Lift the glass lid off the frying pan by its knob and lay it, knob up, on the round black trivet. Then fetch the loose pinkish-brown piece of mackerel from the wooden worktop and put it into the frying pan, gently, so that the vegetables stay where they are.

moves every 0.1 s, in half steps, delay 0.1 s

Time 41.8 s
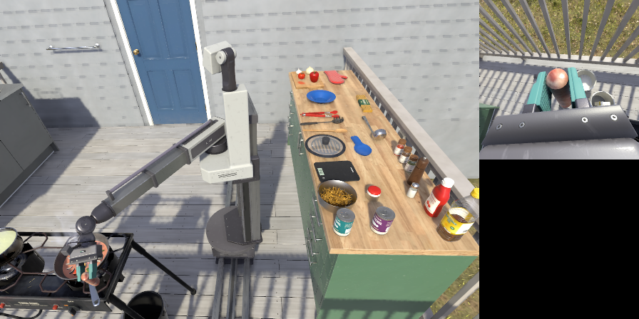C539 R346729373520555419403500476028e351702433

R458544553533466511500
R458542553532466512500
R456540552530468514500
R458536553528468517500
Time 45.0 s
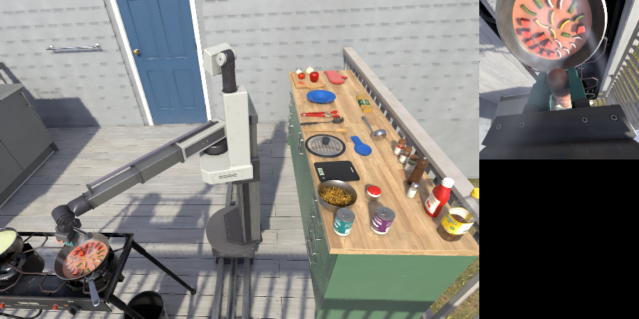C539 R294752429474597503489500401028e325705446

R500564500e497552500
R500564500e497552500
R500564500e499552501
R500562500e500552500
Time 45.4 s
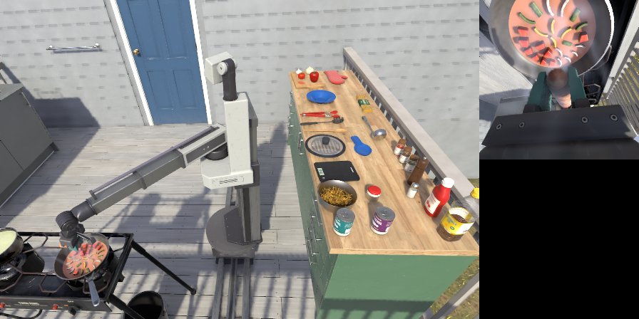C539 R294762429475597503489501401028e324715446

R500564500e500552500
R500562500e500552500
R501564499e500552500
R500564500e500552500
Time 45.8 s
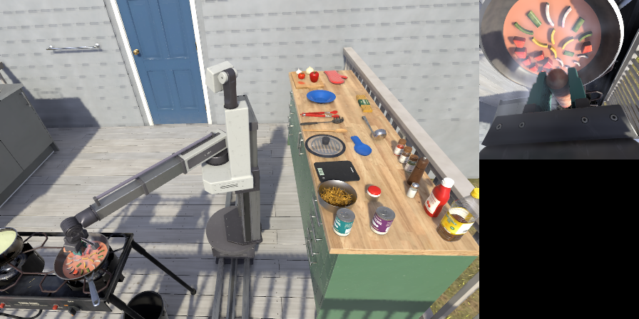C539 R294772429475597503489500401028e324725446

R500562500e500552500
R500562500e500552500
R500562500e500552500
R500562500e501552501
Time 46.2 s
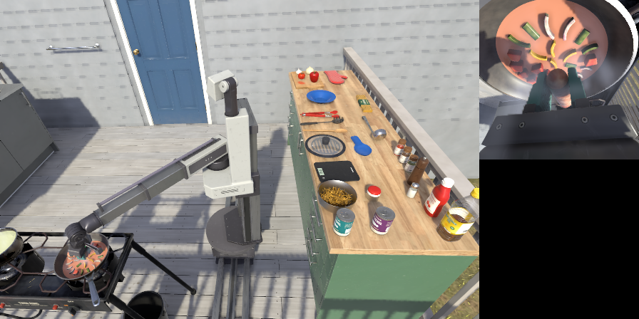C539 R294782429475597503489500401028e324735446

R500554500e503552500
R500542500e504544501
R501524499e504526501
hold
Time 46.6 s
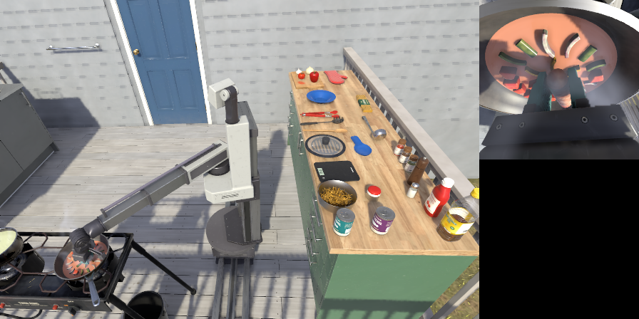C539 R294792429475597503489500401028e325744446

hold
hold
hold
R501500501500500500516
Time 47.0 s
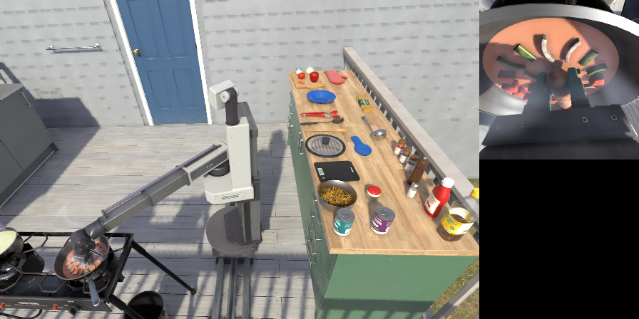C539 R295792429474597503489500401028e325745445

hold
hold
hold
hold
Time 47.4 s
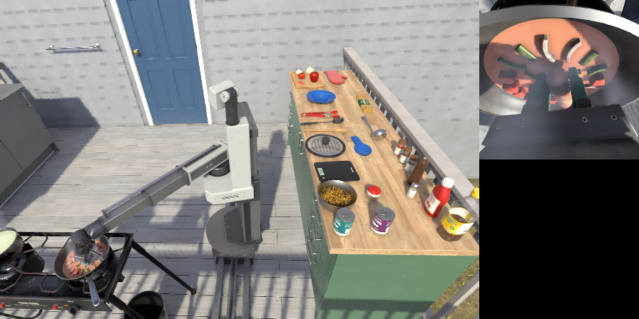C539 R295792429474597503489500401035e325745446

hold
hold
hold
hold
